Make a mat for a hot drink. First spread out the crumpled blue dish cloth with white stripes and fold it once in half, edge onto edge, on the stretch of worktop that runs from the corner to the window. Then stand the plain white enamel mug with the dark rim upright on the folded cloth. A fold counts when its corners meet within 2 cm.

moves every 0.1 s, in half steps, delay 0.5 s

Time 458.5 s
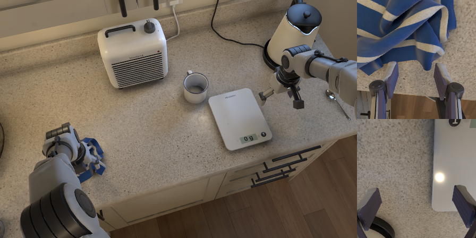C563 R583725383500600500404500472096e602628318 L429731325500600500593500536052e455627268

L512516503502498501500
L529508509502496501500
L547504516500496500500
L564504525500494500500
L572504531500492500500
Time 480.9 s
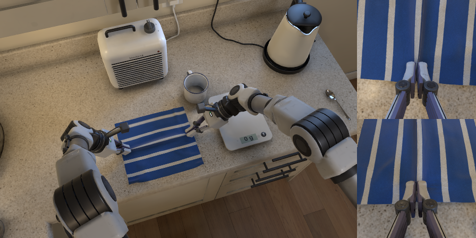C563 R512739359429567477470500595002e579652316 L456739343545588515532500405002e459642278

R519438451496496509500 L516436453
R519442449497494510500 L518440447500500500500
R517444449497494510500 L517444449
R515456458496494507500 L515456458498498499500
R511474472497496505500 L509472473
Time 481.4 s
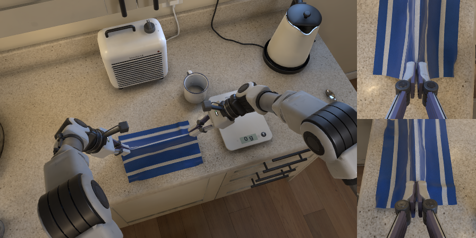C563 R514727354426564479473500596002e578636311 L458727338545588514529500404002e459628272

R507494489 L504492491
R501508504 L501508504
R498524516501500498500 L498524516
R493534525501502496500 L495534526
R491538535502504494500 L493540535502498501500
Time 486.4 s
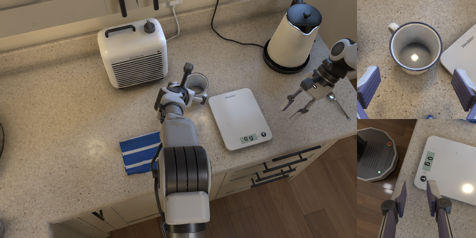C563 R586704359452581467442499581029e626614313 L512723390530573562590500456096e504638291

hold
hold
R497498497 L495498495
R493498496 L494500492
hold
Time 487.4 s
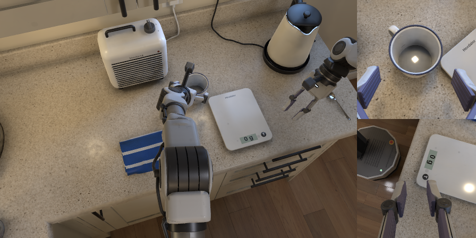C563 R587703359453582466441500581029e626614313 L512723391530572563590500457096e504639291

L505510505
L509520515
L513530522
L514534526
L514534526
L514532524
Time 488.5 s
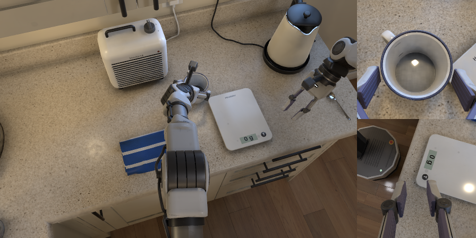C563 R586703359453582466441500581030e626614313 L515731398530572562590500457096e504653294

L500498494500496500500
L500498494500496500490
L500498494500496500500
L498496493500494500500
L498488493
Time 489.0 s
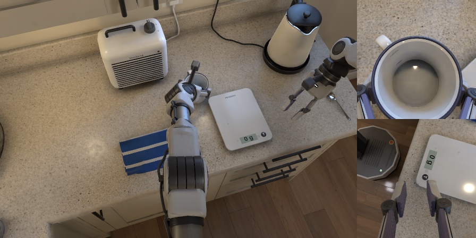C563 R586703359453582466441500581030e626614313 L517736403529572563591500458081e505664296

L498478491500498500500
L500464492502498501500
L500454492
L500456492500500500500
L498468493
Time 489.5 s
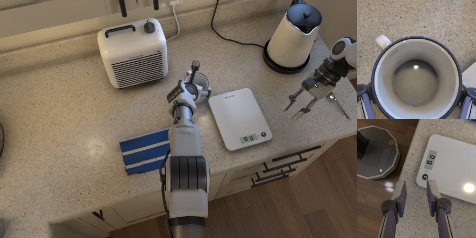C563 R587704359453582466441500581030e626614313 L517736403526572564593500462080e506663296

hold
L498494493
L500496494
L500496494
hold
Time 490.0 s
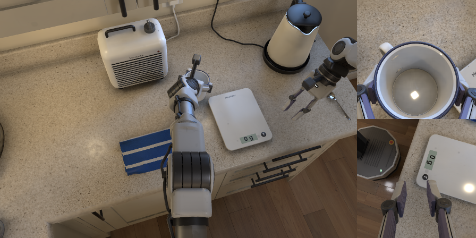C563 R587703359453582466441500581029e626614313 L518727402525572565593500463082e507655295

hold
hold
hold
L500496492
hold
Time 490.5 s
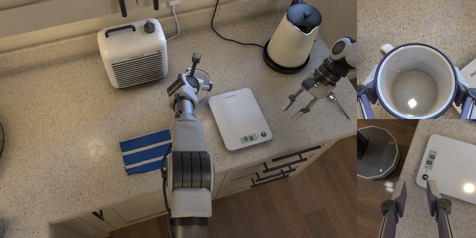C563 R586703359453582466441500581029e626614313 L517727403525572564593500463083e507654295

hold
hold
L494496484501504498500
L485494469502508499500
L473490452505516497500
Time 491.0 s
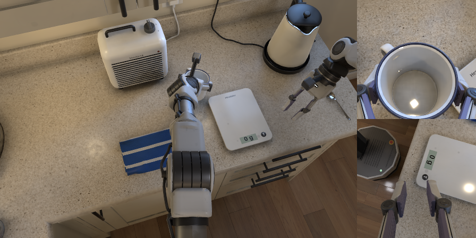C563 R586703359453582466441500581029e626614313 L518726402525572565593500463081e507654295

L467488436505522497500
L462484424505526497500
L459486419505526497500
L459488421505524495500
L460492423505520495500
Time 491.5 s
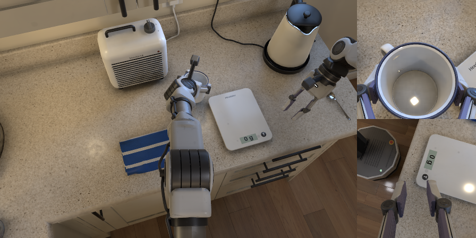C563 R587704359453582466441500581029e626614313 L516726399529571564591500459081e506651294

L461496426503516495500
L463498426504514493500
L461500426506512493500
L461500428506510493500
L461500428506510493500
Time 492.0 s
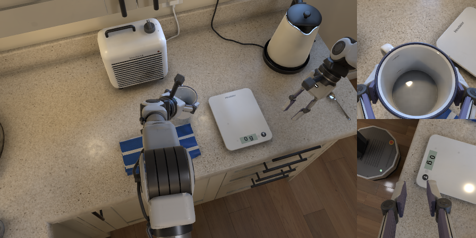C563 R586703359453582466441500581029e626614313 L505723380544566561581501441081e496636289

L463502428505510495500
L466504433505510495500
L468508440503510495500
L476516457501508496500
L485522471501504498500
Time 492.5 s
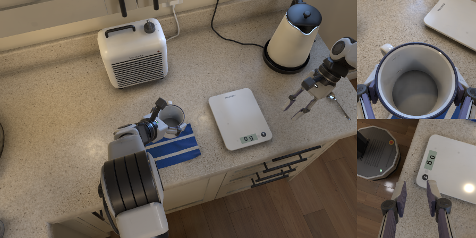C563 R586703359453582466441500581029e626614313 L496723364553561560575500434081e482628283

L494520484
L500512494
L503506497
hold
hold
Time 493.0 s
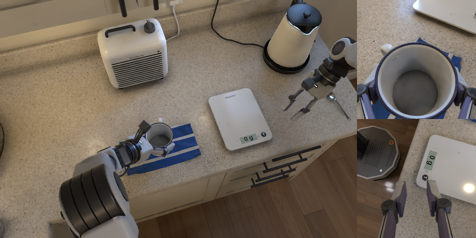C563 R586703359453582466441500581029e626614313 L487726348560555558569500428081e467628276

hold
hold
hold
L502498501
L501498502
hold
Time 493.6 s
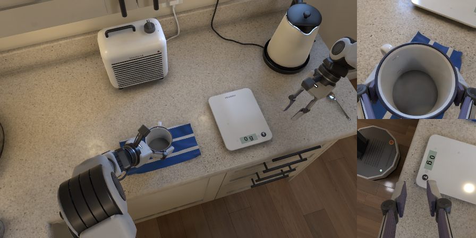C563 R586703359453582466441500581029e626614313 L487729347560555557569500428081e465630277

hold
L501502496
L501506496
L501512498
L501514498
L501512498
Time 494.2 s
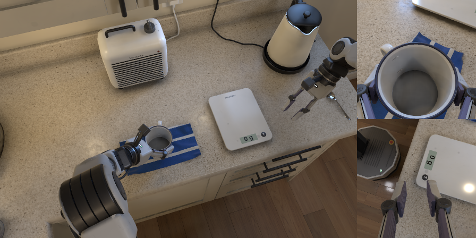C563 R586703359453582466441500581029e626614313 L487729347560555557569500428081e466630277

L501508496
L501504496
hold
L501498498
hold
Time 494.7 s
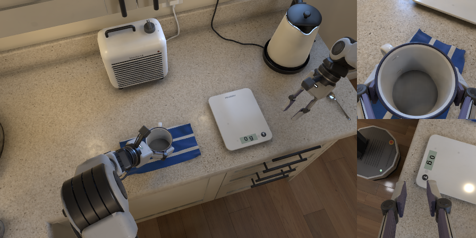C563 R586703359453582466441500581029e626614313 L487732347560555557569500428081e466632278

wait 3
L501500496
L501502498500500500510
hold
L501500498500498500508
hold
L501498496502496501504
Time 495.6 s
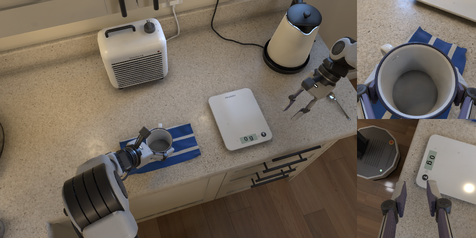C563 R586703359453582466441500581029e626614313 L487733347560555557569500428081e466634279

hold
L499496496500496500500
L494490492
L488484484
L475474475498500501500
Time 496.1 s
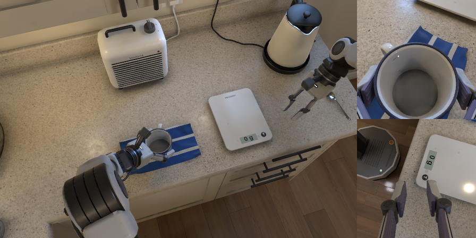C563 R586703359453582466441500581029e626614313 L487733347560555558570500428094e466634279

L466462464495502503500
L459454458495506505500
L454452455494508507500
L445448451494508509500
L437446447491510510500
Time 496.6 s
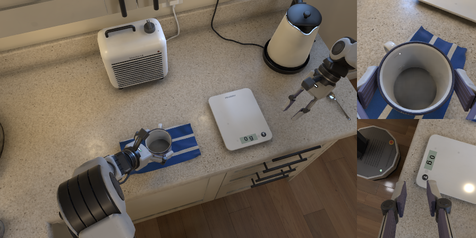C563 R586703359453582466441500581029e626614313 L485731345558555560572500430096e464632277

L432446443489510512500
L432446445488510513500
L447458457489508512500
L466472473492506508500
L485486488
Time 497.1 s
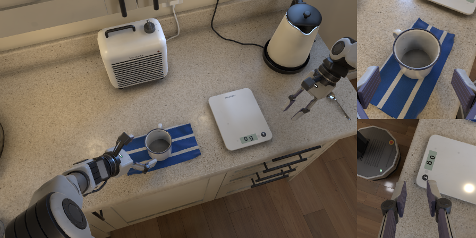C563 R586703359453582466441500581029e626614313 L472719334558561554568501427096e453621263

hold
hold
L501498496
L501498496
hold
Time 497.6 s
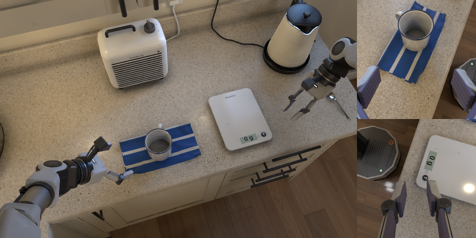C563 R586703359453582466441500581029e626614314 L458709323556570545563500422096e443615245

hold
hold
L504498499
hold
hold
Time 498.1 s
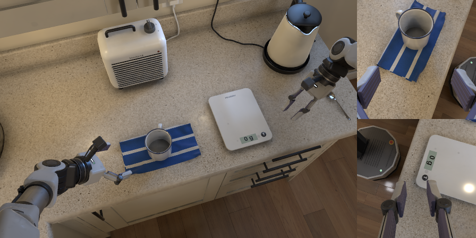C563 R586703359453582466441500581029e626614313 L458709323555570544562500422096e442615244

hold
hold
hold
hold
hold
hold
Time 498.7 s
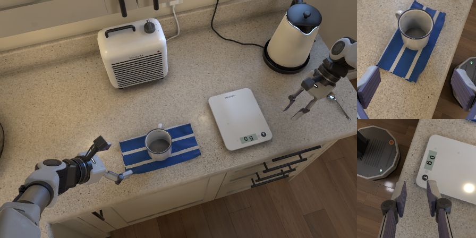C563 R586703359453582466441500581029e626614313 L458709323555570544562500422096e443615244

hold
hold
hold
hold
hold
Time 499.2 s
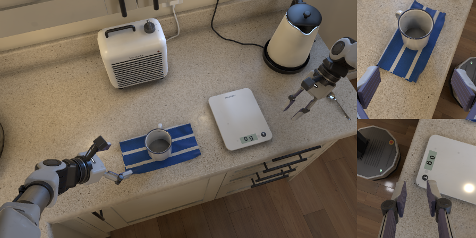C563 R586703359453582466441500581029e626614314 L458709323555570544562500422096e443615244

done
